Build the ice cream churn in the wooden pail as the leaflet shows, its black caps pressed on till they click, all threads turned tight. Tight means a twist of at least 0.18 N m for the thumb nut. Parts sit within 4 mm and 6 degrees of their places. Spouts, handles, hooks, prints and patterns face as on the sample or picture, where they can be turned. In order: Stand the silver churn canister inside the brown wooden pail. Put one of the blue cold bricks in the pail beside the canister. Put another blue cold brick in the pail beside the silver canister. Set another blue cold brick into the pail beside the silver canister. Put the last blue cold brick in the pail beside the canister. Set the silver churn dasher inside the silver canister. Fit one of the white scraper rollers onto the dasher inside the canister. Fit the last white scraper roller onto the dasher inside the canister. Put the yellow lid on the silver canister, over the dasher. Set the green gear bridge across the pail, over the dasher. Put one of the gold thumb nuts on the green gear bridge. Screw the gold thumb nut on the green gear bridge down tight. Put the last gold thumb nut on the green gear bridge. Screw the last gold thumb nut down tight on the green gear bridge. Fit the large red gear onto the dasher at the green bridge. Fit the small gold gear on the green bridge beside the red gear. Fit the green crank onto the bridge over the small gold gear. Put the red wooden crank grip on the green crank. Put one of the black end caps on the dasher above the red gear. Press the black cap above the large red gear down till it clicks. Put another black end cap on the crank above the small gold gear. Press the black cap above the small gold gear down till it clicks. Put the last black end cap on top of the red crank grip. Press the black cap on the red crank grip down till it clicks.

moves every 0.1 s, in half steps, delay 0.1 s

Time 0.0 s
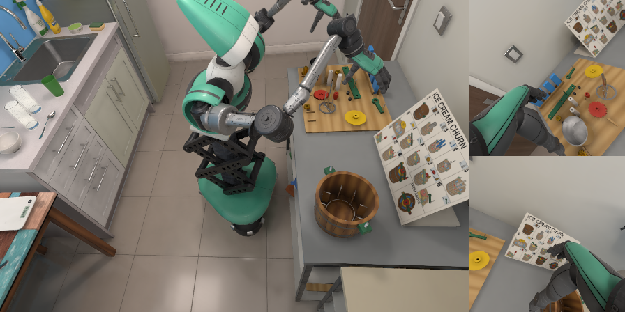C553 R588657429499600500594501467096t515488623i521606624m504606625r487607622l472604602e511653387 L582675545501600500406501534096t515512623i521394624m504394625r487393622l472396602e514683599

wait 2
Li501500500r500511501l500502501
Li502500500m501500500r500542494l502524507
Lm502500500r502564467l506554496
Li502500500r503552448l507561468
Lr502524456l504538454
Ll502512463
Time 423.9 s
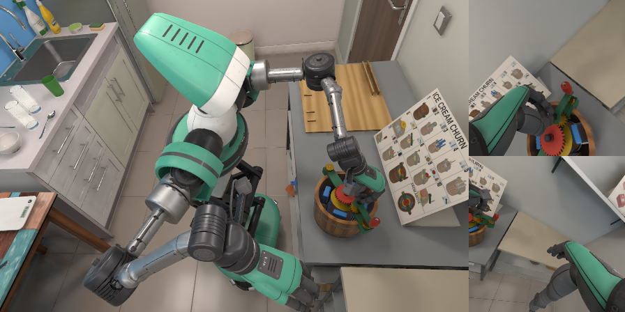C553 R505641277500600500595500468096t515488623i521606624m504606625r487607622l472604602e418647281 L573693343491600500403491521000t516459623i523447624m506448622r490459560l478459555e553645433

L496540496510502496500
L496540496508502497500
L497540497508502497500
L497540497508500497500
hold
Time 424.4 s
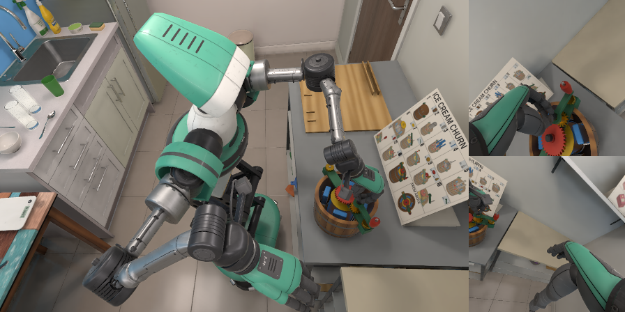C553 R505641277500600499595500468096t515488623i521606624m504606625r487607622l472604602e418647281 L572693343495600504402495521000t516459623i523446624m506447622r490459560l478459555e552644431

hold
hold
L500540497503502503500
hold
L499540499500502503500
L500538500496500504500
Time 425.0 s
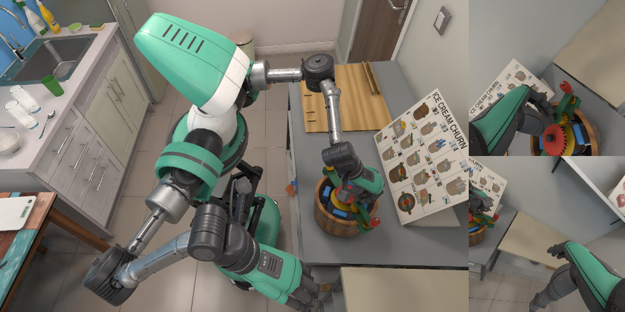C553 R505641277500600499595500468096t515488623i521606624m504606625r487607622l472604602e418647281 L572693343497600506402496521000t516459623i523446625m506447622r490459560l478459555e552644430

L500540500493500504500
L500540500492500506500
L500540500489500506500
L500540500489500506500
L500540500492500506500
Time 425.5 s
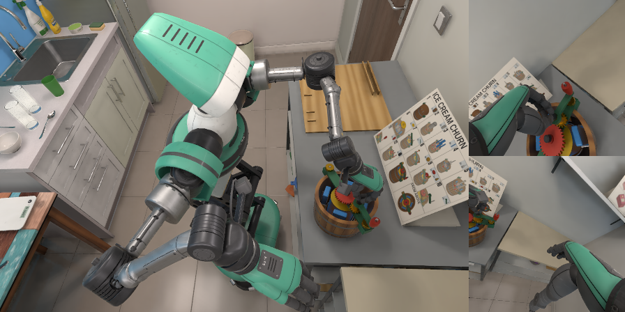C553 R505641277500600500595500468096t515488623i521606624m504606625r487607622l472604602e418647281 L572693343496600496402496521000t516459623i523446624m506447622r490459560l478459555e553645434

hold
hold
hold
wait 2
L499540499501502501500
L497540497503500497500
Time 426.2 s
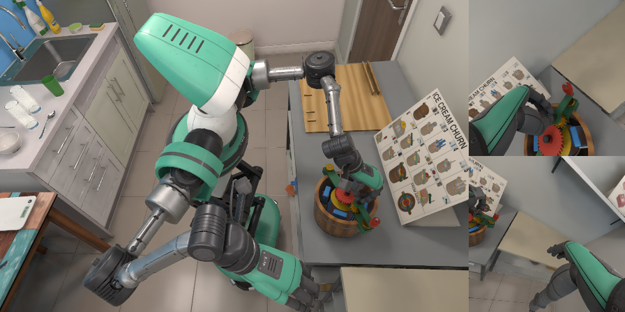C553 R505641277500600499595500468096t515488623i521606624m504606625r487607622l472604602e418647281 L572693343495600492402496521000t516459623i523446625m506447622r490459560l478459555e554646437

L496540496506500494500
L496542496508500491500
L496542496508500491500
L496540496508500491500
L499540496507500493500
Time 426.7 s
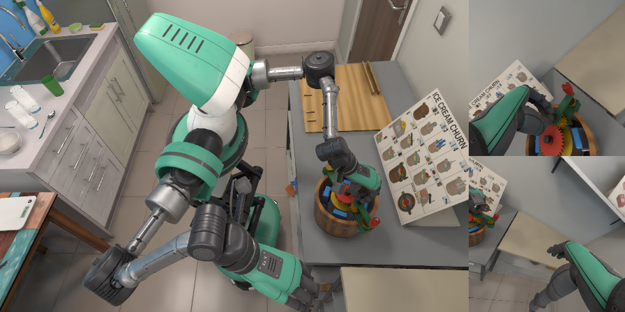C553 R505641277500600499595500468096t515488623i521606624m504606625r487607622l472604602e418647281 L572693343503600495402504521000t516458622i523445625m506446623r490459560l478459555e554645436

hold
L500542497
hold
hold
L504516496503500506500
L504524496507500510500
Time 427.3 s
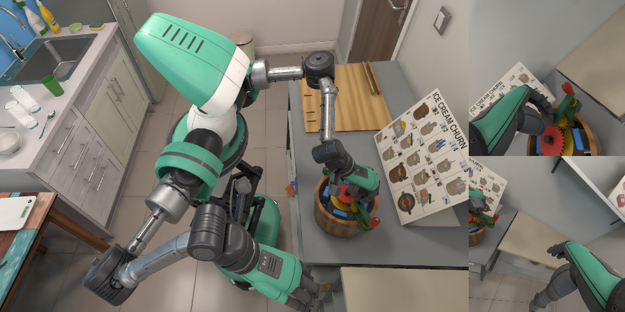C553 R505641277500600499595500468096t515488623i521606624m504606625r487607622l472604602e418647281 L572693343506600496402507521000t516457622i523445625m506446623r490459560l478459555e553645435

L504522493506502511500
L503516494506502511500
Lt500501501i500498500m500496502r500500501l501501501
Lt500508501i500493500m500492502r500500502l500500502
L499514496501500501500t499513502i501489501m500488503l500500502
